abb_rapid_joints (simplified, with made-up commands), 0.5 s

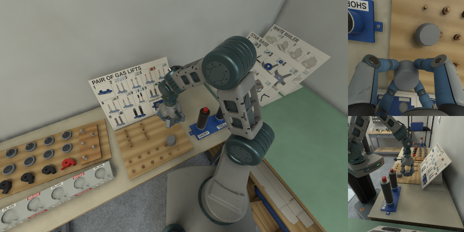R joints 26 -75 27 117 0 35 -32, 442 190 83, 1 0 -100, 17 99 0, 48, tips 0 -34 156, 35 0 157, 0 34 157, -33 0 157. Torso joints 587. Base. Head 1 57. Camera 10 164 785, 55 1 -84, 2 -100 0
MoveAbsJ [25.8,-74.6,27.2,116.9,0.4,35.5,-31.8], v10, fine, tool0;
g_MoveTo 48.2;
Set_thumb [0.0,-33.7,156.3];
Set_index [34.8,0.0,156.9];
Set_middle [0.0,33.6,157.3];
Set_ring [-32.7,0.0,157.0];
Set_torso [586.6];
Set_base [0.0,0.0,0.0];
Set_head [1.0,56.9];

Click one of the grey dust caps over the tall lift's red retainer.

MoveAbsJ [29.8,-72.2,9.3,116.3,0.5,54.2,-38.3], v300, fine, tool0;
g_MoveTo 33.4;
Set_thumb [0.0,-15.3,148.5];
Set_index [4.9,0.0,143.0];
Set_middle [0.0,3.1,142.4];
Set_ring [-3.2,0.0,142.8];
Set_head [0.9,56.9];
